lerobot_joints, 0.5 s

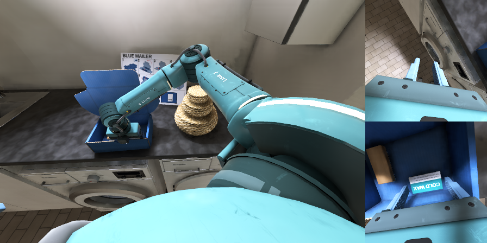R joints 97 25 -116 98 -102 70 -65, 495 -119 34, 23 -13 -96, -61 -79 -4, 91. L joints 76 64 -76 128 -118 85 -111, 443 250 124, 43 4 -90, 10 -99 1, 33. Torso joints 480. Base. Head -43 44. Camera 90 -56 482, 53 -49 -69, -68 -73 0
{"right_j1.pos": 97.3, "right_j2.pos": 25.2, "right_j3.pos": -116.0, "right_j4.pos": 98.2, "right_j5.pos": -102.5, "right_j6.pos": 70.2, "right_j7.pos": -65.4, "right_grip.pos": 83, "left_j1.pos": 75.6, "left_j2.pos": 64.1, "left_j3.pos": -76.4, "left_j4.pos": 127.8, "left_j5.pos": -117.9, "left_j6.pos": 84.6, "left_j7.pos": -111.1, "left_grip.pos": 30, "t1.pos": 480.0, "forward.pos": 0.0, "left.pos": 0.0, "turn_left.pos": 0.0, "pan.pos": -43.0, "tilt.pos": 44.0}

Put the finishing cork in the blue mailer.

{"right_j1.pos": 107.8, "right_j2.pos": 40.4, "right_j3.pos": -106.3, "right_j4.pos": 106.5, "right_j5.pos": -89.8, "right_j6.pos": 74.6, "right_j7.pos": -72.3, "right_grip.pos": 83, "left_j1.pos": 75.7, "left_j2.pos": 64.1, "left_j3.pos": -76.4, "left_j4.pos": 127.8, "left_j5.pos": -117.9, "left_j6.pos": 84.6, "left_j7.pos": -111.1, "left_grip.pos": 30, "t1.pos": 480.0, "forward.pos": 0.1, "left.pos": 0.1, "turn_left.pos": 0.0, "pan.pos": -43.0, "tilt.pos": 44.0}
